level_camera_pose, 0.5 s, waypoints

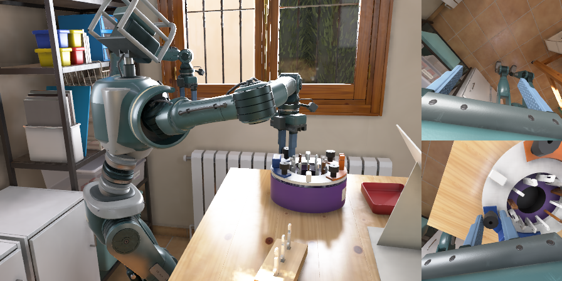R 226 343 1078, -1 100 -1, 52 0 -86, 32. L -111 278 1649, 0 100 0, 48 0 -88, 110. Base. Camera 465, -1 27 96, 100 3 0
R557586519499600499552500414032 L472570662500600500548500412110 B500500500

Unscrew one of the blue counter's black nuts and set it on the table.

R556586520499600499544499410019
